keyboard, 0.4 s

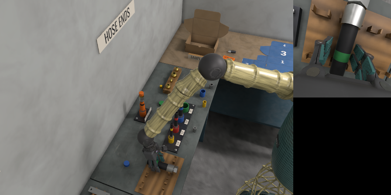R 6 1352 788, 25 96 -11, -38 -1 -92, 59. Base. Camera 1388, -3 72 69, 100 4 0

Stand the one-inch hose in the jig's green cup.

> x32
